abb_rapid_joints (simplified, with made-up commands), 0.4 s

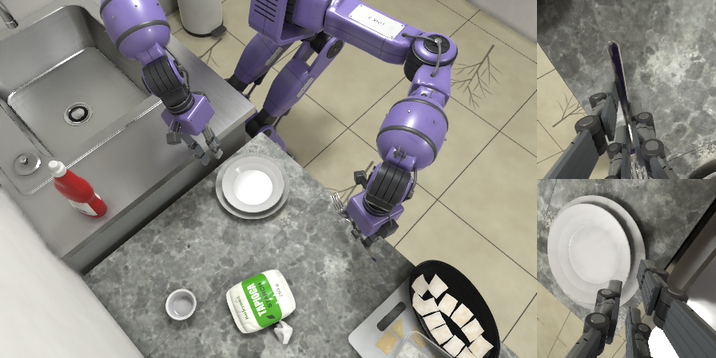R joints 151 14 -105 79 -39 48 48, 439 350 117, -18 35 -92, 41 -82 -39, 12. L joints -40 74 69 87 92 -87 58, 265 729 86, 4 4 -100, 99 -11 3, 8. Torso joints 334. Camera 660 854 1044, -28 -35 -90, -81 58 3
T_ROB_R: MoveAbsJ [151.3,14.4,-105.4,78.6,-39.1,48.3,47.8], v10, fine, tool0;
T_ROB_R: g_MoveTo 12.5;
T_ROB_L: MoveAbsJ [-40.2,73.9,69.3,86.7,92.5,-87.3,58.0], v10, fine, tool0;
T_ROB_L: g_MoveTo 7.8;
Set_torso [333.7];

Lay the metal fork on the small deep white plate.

T_ROB_R: MoveAbsJ [151.5,14.4,-105.4,78.7,-39.1,48.3,47.9], v10, fine, tool0;
T_ROB_L: MoveAbsJ [-40.6,75.0,70.9,103.0,91.0,-84.6,58.5], v300, fine, tool0;
T_ROB_L: g_MoveTo 0.0;
Set_torso [332.7];
